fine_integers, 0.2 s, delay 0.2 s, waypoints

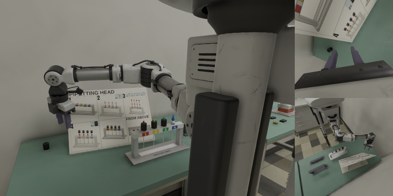R 818 235 153, 27 -8 -96, -87 -46 -20, 42. Base. Camera 11 322 449, 82 -52 -24, -54 -84 1
81818,23485,15348,-25900,15945,-4224,4200,0,0,0

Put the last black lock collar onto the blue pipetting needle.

85302,27653,12954,-28692,10812,-5048,4200,41,57,0
